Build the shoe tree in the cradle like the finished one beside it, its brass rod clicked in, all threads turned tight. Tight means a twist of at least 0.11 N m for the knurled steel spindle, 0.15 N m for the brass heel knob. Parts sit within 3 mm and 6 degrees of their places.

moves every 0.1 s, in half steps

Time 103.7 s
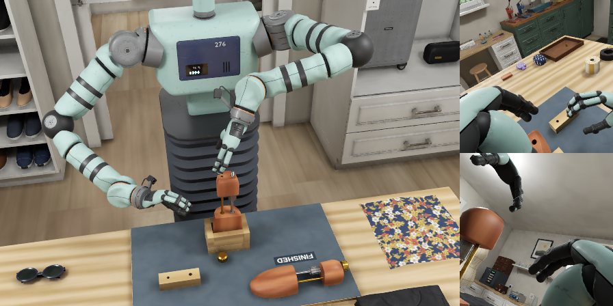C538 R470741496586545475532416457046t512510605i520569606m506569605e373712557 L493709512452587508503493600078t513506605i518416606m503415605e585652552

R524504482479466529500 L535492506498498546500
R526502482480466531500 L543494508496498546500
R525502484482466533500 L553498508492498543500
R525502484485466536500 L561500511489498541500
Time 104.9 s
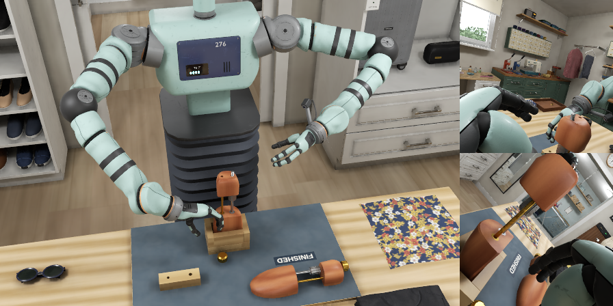C538 R486748484526597499595475516046t512510605i520569606m506569605e409669518 L533716525410544497508523597078t513506605i518416606m503415605e616677603

R532510492493500550500 L560542552491516494500e507490542
R535514498496504546500 L552544552493516495500e504486525
R532520514501502529500 L539538544497514495500e503488517
R526524527506498509500 L526526533499510496500
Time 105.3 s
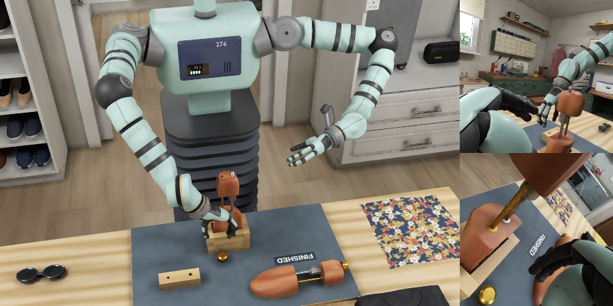C538 R493752484495600497599505516046t512510605i520569606m506569605e431660516 L546726536412547504519528594078t513506605i518416606m503415605e617675610

R510516522 L509512518501506496500
L497502506
hold
hold
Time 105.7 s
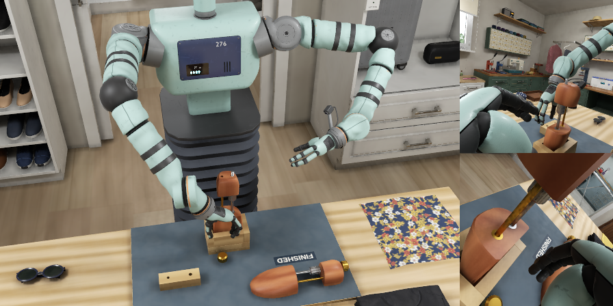C538 R494755486495600499598505517046t512510605i520569606m506569605e433662516 L547728538413549506522527594078t513506605i518416606m503415605e617675611

hold
hold
L498498502
R497496504 L494496501
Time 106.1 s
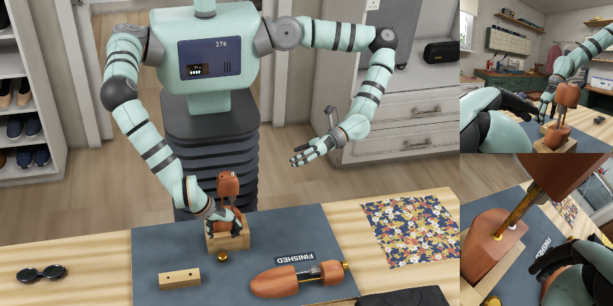C538 R494754486495600499598505517046t512510605i520569606m506569605e433662516 L547728538413548506522527594078t513506605i518416606m503415605e617675611

R495496503 L494496501
hold
hold
hold
